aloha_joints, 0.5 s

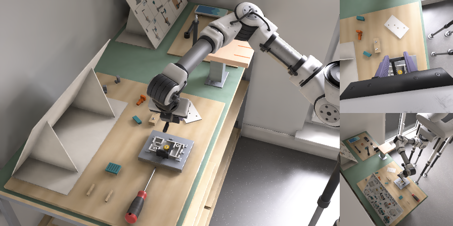R joints 23 115 -94 99 -76 110 158, 697 127 975, 4 -49 -87, -100 -6 -1, 39. Torso joints 573. Base. Camera 402 960 1841, 25 -67 -70, -94 -34 0
[0.407, 2.012, -1.649, 1.731, -1.333, 1.911, 2.764, 0.35, 0.573, 0.000, 0.000, 0.000]

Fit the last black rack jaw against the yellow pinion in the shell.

[0.310, 1.927, -1.747, 1.683, -1.358, 1.861, 2.888, 0.00, 0.573, 0.000, 0.000, 0.000]
